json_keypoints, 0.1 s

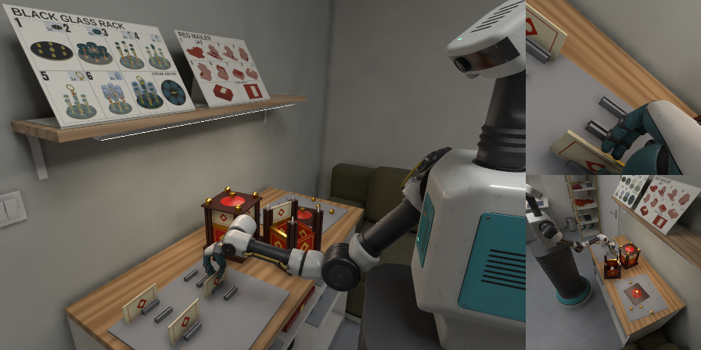R 619 -218 73, 0 0 -100, 98 -19 0, 16, tips 15 31 124, 24 62 125, 6 62 125, -10 40 66, -21 39 59. Base. Camera 178 516 724, 33 -89 -33, -94 -35 0
{"arm": {"points": [619.3, -218.0, 193.4, 601.8, -214.6, 73.4, 637.0, -221.3, 73.4], "thumb": [15.1, 31.5, 124.4], "index": [23.5, 62.2, 125.4], "middle": [6.4, 62.4, 125.5], "ring": [-9.7, 40.1, 65.6], "little": [-21.0, 39.3, 59.4]}, "base": [0.0, 0.0, 0.000]}

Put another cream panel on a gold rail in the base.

{"arm": {"points": [619.4, -219.1, 187.5, 606.6, -216.5, 67.5, 632.1, -221.4, 67.5], "thumb": [15.1, 36.5, 124.4], "index": [23.5, 57.2, 125.4], "middle": [6.4, 57.4, 125.5], "ring": [-9.7, 40.1, 65.7], "little": [-21.4, 39.3, 59.0]}}
